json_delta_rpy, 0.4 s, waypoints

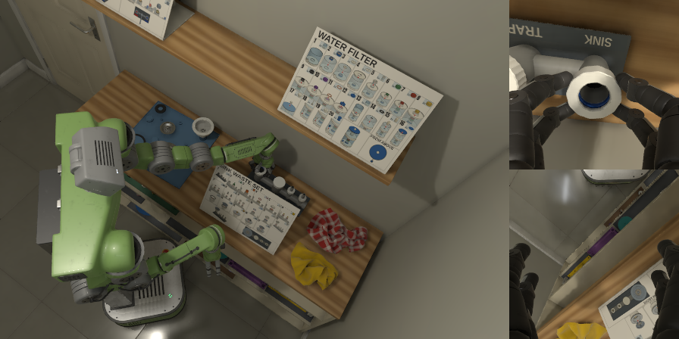R 363 -140 201, 0 0 -100, 0 100 0, 126, tips 18 -74 147, 18 74 147, -18 74 147, -18 -74 147. L 676 271 101, 0 0 -100, -78 63 0, 42, tips 19 29 146, 18 -29 146, -18 -28 146, -18 28 146. Base. Camera 274 -549 1775, 19 43 -88, 97 -20 12

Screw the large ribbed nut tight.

{"right": {"position": {"x": -0.2, "y": -0.2, "z": 0.1}, "rotation": {"roll": 0.0, "pitch": -0.1, "yaw": 0.0}, "index": {"index_x": 0.0, "index_y": -0.1, "index_z": 0.0}, "middle": {"middle_x": 0.0, "middle_y": -0.1, "middle_z": 0.0}}, "left": {"position": {"x": -0.1, "y": 0.0, "z": 0.8}, "rotation": {"roll": -0.1, "pitch": 0.0, "yaw": -49.5}, "grip": 0.22, "thumb": {"thumb_x": -0.6, "thumb_y": -17.1, "thumb_z": -5.4}, "index": {"index_x": 0.0, "index_y": 26.2, "index_z": -8.6}, "middle": {"middle_x": 0.0, "middle_y": 25.0, "middle_z": -8.6}, "ring": {"ring_x": 0.0, "ring_y": -24.1, "ring_z": -8.5}}, "base": {"forward": -0.1, "left": 0.1, "turn_left": 0.0}}
